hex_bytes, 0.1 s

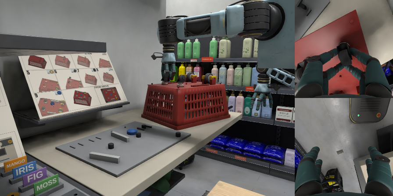R 650 257 1215, 0 100 0, -85 0 -52, 112, tips 19 -66 131, 19 66 131, -19 66 131, -19 -66 131. L 110 91 1151, 1 100 0, -17 0 99, 21, tips 20 19 131, 19 -19 131, -19 -5 126, -19 6 127. Base. Camera 303, 0 17 99, 100 0 0

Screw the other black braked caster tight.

800800800800800800000800800800800800800800800800800800800800800800800800800C2E80181C8018007E18018007E080280081B802800800800
